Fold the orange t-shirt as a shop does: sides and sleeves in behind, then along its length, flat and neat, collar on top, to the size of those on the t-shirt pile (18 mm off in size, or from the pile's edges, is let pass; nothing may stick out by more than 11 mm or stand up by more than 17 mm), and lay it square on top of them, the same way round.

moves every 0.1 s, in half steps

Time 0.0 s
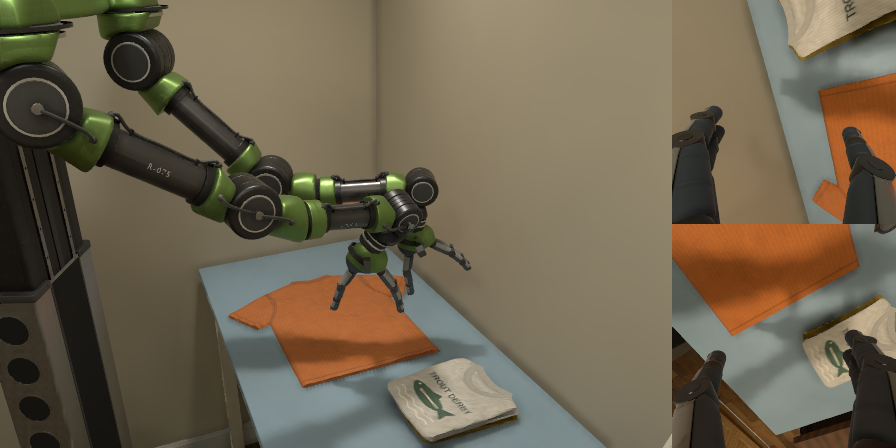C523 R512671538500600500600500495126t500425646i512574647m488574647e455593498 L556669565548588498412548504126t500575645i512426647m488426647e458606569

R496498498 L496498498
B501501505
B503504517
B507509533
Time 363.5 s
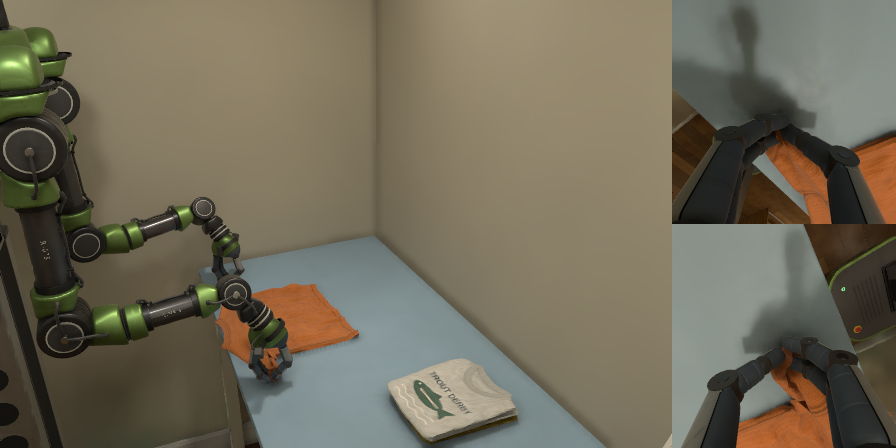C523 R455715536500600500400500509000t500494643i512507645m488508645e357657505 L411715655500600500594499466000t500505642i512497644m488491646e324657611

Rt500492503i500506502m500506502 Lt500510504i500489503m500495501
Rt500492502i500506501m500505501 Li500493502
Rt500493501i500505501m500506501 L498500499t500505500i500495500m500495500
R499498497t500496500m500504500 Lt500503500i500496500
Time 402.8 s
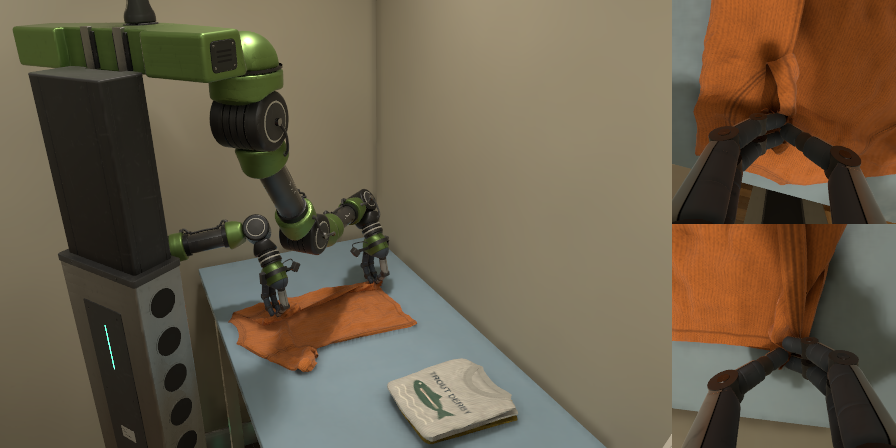C523 R524713643500600500441500581000t500496641i512507644m488507644e476644581 L453711597500600500561500421000t500505641i512493644m488493644e357657599

R502506492 L503516484
R501504494 L502510490
L501506494
L499502497
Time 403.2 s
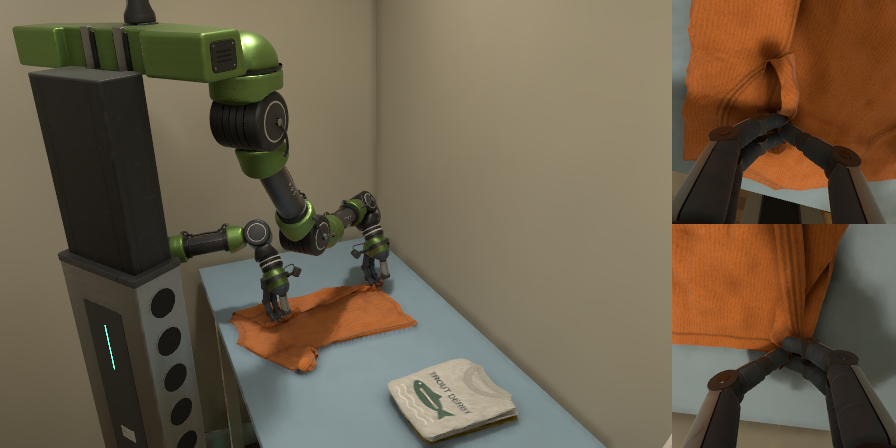C523 R524714642500600499441500581000t500496641i512507644m488507644e476644580 L454713595500600500561500421000t500505641i512493644m488493644e358657599

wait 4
L498500499
hold
hold
hold
Rt500514493i500486494m500486494 Lt500486492i500513494m500514493
R499500497501500498500t500504499i500495498m500495498 Lt500496499i500504499m500504498
R502500496t500491503i500506501m500507501 L500500496t500509504i500494502m500493502
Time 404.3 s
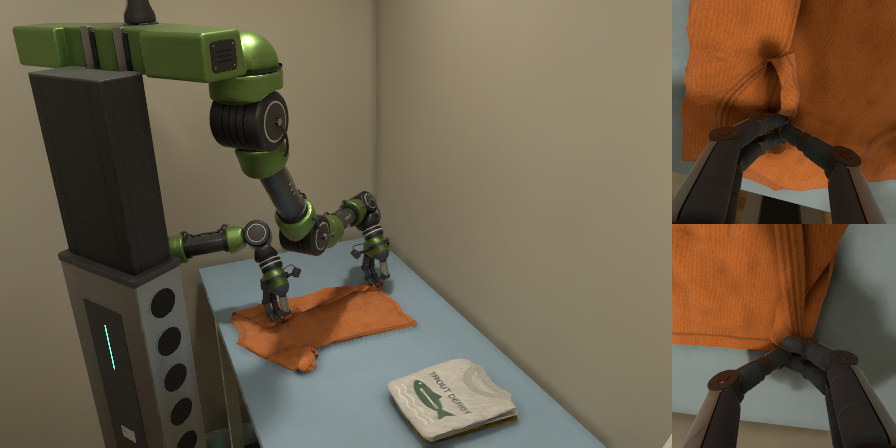C523 R524714642500600500441500581000t500496641i512507644m488507645e476644580 L454713595500600500561500421000t500505641i512493644m488493644e357657599

Rt500487504i500509502m500509502 L503502495t500513504i500490502m500490502
R503500495t500480505i500515502m500515502 L503502493t500519504i500485502m500484502
R503500493t500490503i500508502m500508502 L503502493t500509502i500493501m500493501
R504500491t500492501i500508501m500508501 L504500491t500508501i500492501m500492501
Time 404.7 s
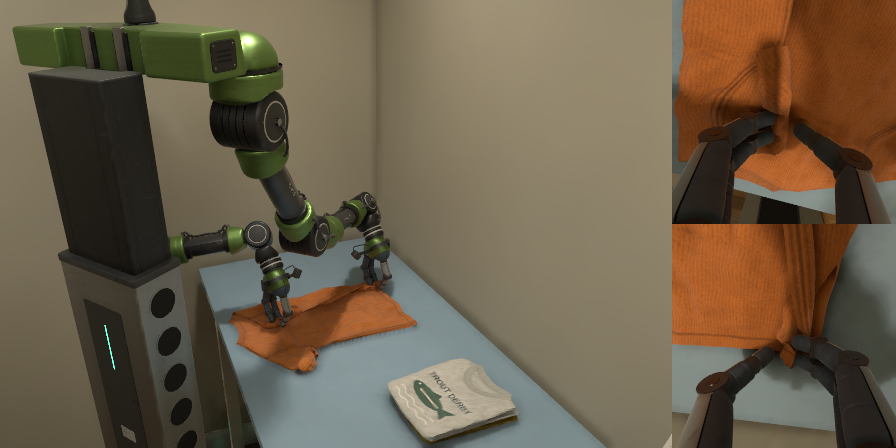C523 R525714641500600500441501581022t500479646i512518646m488519647e476645580 L455714594500600500561500421022t500520645i512481646m488481647e358657599

R504500491i500505500m500504500 L504500491502502501500m500496500
R502500490i500506500 L505500489
R503500488 L505502489
R504500486i500503500 L506502487
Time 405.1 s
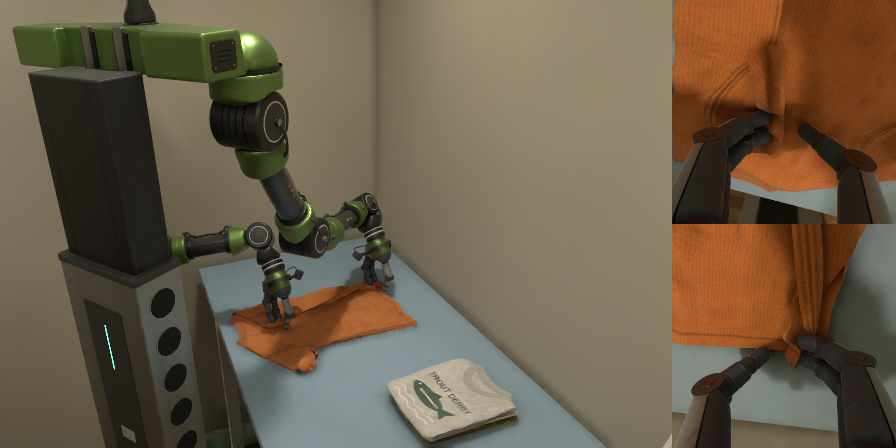C523 R526715640500600500441500581030t500476646i512523646m488523647e476645578 L456714593500600500560500420030t500524646i512477647m488477647e359657599

R505500485i500502500 L506502487
R506500483 L505500485
R508500484 L506500483
R508498482 L508500482
